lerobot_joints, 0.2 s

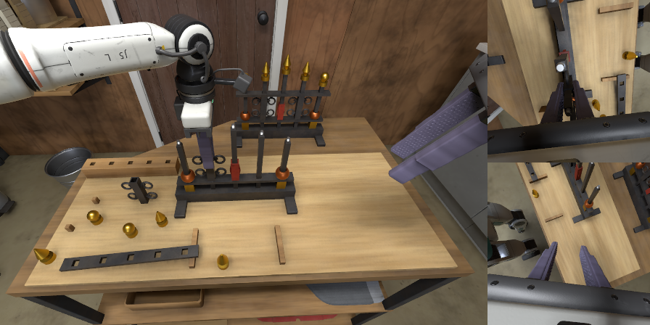R joints 126 75 -99 122 -64 87 -9, 374 -254 292, 17 29 -94, 86 -51 0, 47. L joints 99 15 -99 73 -79 86 -33, 529 58 155, 0 -1 -100, -100 1 0, 19. Torso joints 361. Base. Head -3 46. Camera 151 -4 531, 69 -4 -72, -5 -100 0
{"right_j1.pos": 126.5, "right_j2.pos": 75.1, "right_j3.pos": -99.3, "right_j4.pos": 122.3, "right_j5.pos": -64.4, "right_j6.pos": 87.1, "right_j7.pos": -9.3, "right_grip.pos": 37, "left_j1.pos": 99.3, "left_j2.pos": 14.8, "left_j3.pos": -99.5, "left_j4.pos": 73.3, "left_j5.pos": -79.1, "left_j6.pos": 85.5, "left_j7.pos": -33.0, "left_grip.pos": 15, "t1.pos": 361.2, "forward.pos": 0.0, "left.pos": 0.0, "turn_left.pos": 0.0, "pan.pos": -3.0, "tilt.pos": 45.9}

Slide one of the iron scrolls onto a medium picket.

{"right_j1.pos": 126.5, "right_j2.pos": 75.1, "right_j3.pos": -99.3, "right_j4.pos": 122.3, "right_j5.pos": -64.4, "right_j6.pos": 87.1, "right_j7.pos": -9.3, "right_grip.pos": 37, "left_j1.pos": 99.3, "left_j2.pos": 14.8, "left_j3.pos": -99.5, "left_j4.pos": 73.3, "left_j5.pos": -79.1, "left_j6.pos": 85.5, "left_j7.pos": -33.0, "left_grip.pos": 24, "t1.pos": 361.3, "forward.pos": -0.2, "left.pos": 0.0, "turn_left.pos": 0.0, "pan.pos": -2.9, "tilt.pos": 45.9}
